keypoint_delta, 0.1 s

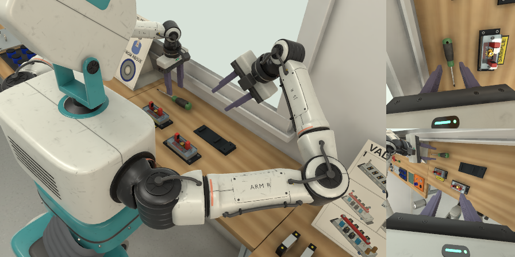R 120 565 776, -46 80 39, 61 60 -51, 55. L -33 770 1112, 7 99 8, -67 10 -74, 52. Base. Camera 844, 4 66 75, 100 -6 0

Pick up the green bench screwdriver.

R500501501500500499500500498 L500501500500500500500500500 B500500500
